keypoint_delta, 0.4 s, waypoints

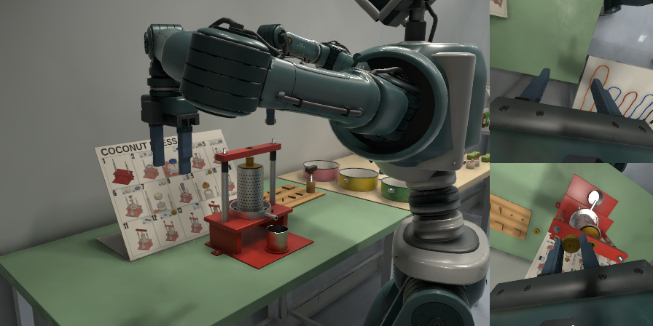R 68 157 1135, 0 100 0, -9 0 -100, 27. L -133 183 755, 0 100 0, 70 0 -71, 70. Base. Camera 485, 0 24 97, 100 0 0

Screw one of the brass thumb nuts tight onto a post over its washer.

R412491429499500493501499506 L500500500501500500500500498 B500500500
